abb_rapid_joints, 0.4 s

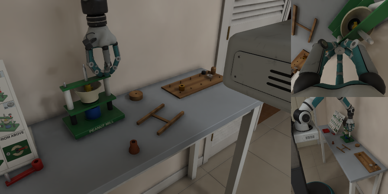R joints -22 48 87 0 46 27, 622 224 1028, -1 0 -100, 100 -9 -1, 24, tips 0 -19 147, 19 -7 147, 14 15 147, -10 16 147, -19 -6 147. Torso joints 863. Base. Camera -6 458 1288, 74 -46 -49, -55 -83 -4
MoveAbsJ [-21.6,48.0,86.7,0.1,45.6,26.6], vmax, fine, tool0;
g_MoveTo 23.7;
Set_thumb [0.0,-19.4,146.7];
Set_index [18.7,-7.1,146.8];
Set_middle [14.3,15.0,146.9];
Set_ring [-10.4,16.3,147.0];
Set_little [-18.6,-5.7,146.6];
Set_torso [863.0];
Set_base [0.0,0.0,0.0];

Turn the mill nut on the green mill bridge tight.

MoveAbsJ [-21.6,48.2,86.3,0.2,45.8,48.7], vmax, fine, tool0;
g_MoveTo 8.0;
Set_thumb [0.0,-4.0,138.3];
Set_index [-2.6,1.7,133.1];
Set_middle [-3.6,0.3,133.4];
Set_ring [1.9,-3.3,133.3];
Set_little [1.1,-0.7,134.1];
Set_base [0.0,0.1,0.0];
